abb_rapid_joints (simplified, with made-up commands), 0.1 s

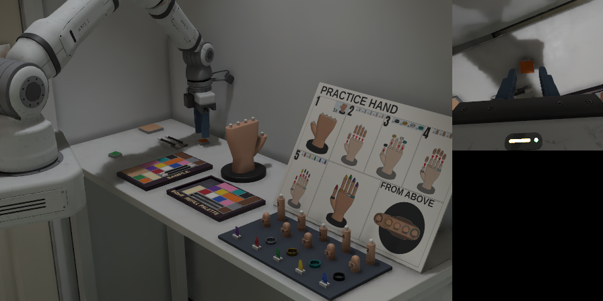R joints -36 59 78 0 43 33, 579 376 39, 0 0 -100, 6 -100 0, 37. Torso joints 522. Base. Camera -34 -1532 737, 31 88 -35, 94 -35 -4
MoveAbsJ [-35.9,58.6,78.5,0.1,43.0,32.7], v10, fine, tool0;
g_MoveTo 37.0;
Set_torso [521.6];
Set_base [0.0,0.0,0.0];

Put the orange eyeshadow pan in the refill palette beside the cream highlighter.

MoveAbsJ [-35.9,59.2,78.2,0.2,42.3,32.5], v60, fine, tool0;
Set_base [0.2,0.0,0.0];
